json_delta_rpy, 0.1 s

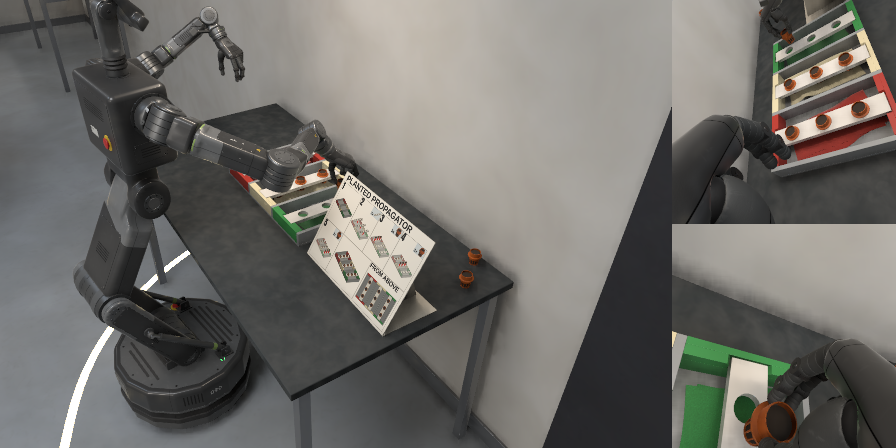R 564 -322 129, -1 0 -100, 86 -51 -1, 27, tips 15 24 125, 25 65 126, 7 68 125, -10 43 56, -22 42 51. L 523 296 333, -1 0 -100, -20 98 0, 72, tips 15 -3 124, 24 -90 126, 6 -90 125, -10 -40 66, -21 -39 60. Base. Camera -545 -1579 1157, 53 61 -59, 76 -65 1

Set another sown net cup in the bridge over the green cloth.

{"right": {"position": {"x": 7.8, "y": -0.8, "z": -6.0}, "rotation": {"roll": -0.1, "pitch": -0.1, "yaw": 0.4}, "grip": 0.13}}
